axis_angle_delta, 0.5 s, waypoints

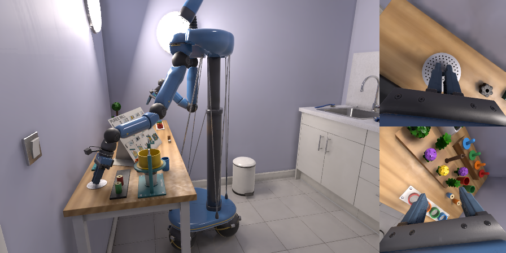R 439 -215 216, 50 0 -87, 85 -21 49, 70. L 401 766 24, 31 31 -90, 70 -72 0, 11. Base. Camera -191 1641 526, 15 -96 -25, -99 -15 -2

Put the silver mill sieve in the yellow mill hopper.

right position: 0.0 0.0 0.0
left position: -1.9 -0.3 12.0; rotation: 0.76 0.57 0.32 3.6; gripper: 0.7
base: 0.0 0.0 0.0
